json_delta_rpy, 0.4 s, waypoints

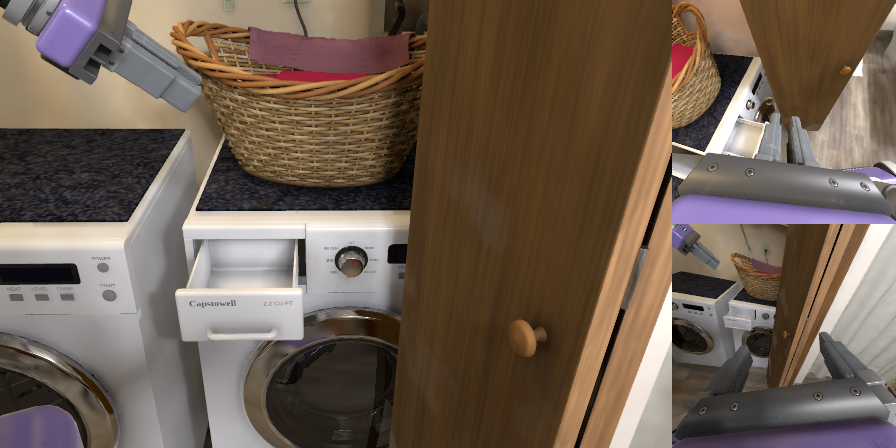R 376 -32 1184, 39 88 -27, 89 -28 35, 94. L 267 477 1172, 77 -1 -64, -22 -94 -25, 14. Camera 192 -63 1311, 36 80 -48, 92 -40 1

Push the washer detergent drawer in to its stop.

{"right": {"position": {"x": 0.1, "y": 0.2, "z": 0.0}}, "left": {"position": {"x": 14.3, "y": 46.4, "z": -38.6}, "rotation": {"roll": -3.5, "pitch": 10.3, "yaw": 13.4}, "grip": 0.00}}
